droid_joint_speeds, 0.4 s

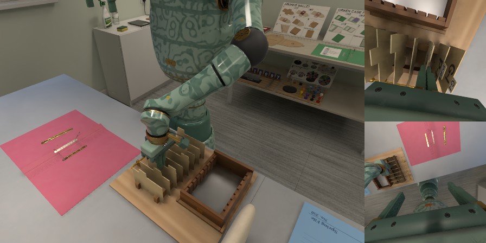R joints 128 17 -99 92 -94 111 -143, 410 -35 1269, 0 0 -100, 0 -100 0, 110. L joints 78 37 -112 77 102 -66 -25, 489 266 837, 0 0 -100, 100 5 0, 1. Torso joints 411. Base. Camera 802 623 1389, -60 -51 -62, -65 76 0

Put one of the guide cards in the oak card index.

[0.00, 0.00, 0.00, 0.00, 0.00, 0.00, 0.00, 0.00, 0.35, 0.24, 0.03, 0.45, 0.18, -0.35, 0.23, 1.00, 0.000, 0.000, 0.000, 0.000]
